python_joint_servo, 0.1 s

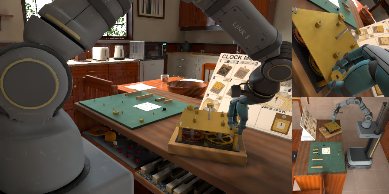R joints 17 38 -13 92 56 57 -111, 515 -114 97, -1 1 -100, 65 76 0, 16, tips 12 23 104, 20 51 105, 6 52 104. Torso joints 594. Base. Camera -28 -344 323, 65 71 -26, 74 -67 1
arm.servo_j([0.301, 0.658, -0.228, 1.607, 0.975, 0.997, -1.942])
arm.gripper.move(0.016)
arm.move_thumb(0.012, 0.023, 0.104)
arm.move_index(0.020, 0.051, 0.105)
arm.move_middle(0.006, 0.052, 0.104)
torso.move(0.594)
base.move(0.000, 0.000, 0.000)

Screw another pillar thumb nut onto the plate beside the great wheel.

arm.servo_j([0.298, 0.651, -0.229, 1.619, 0.982, 0.983, -1.935])
arm.gripper.move(0.001)
arm.move_thumb(0.022, 0.054, 0.090)
arm.move_index(0.017, 0.037, 0.099)
arm.move_middle(0.005, 0.038, 0.098)
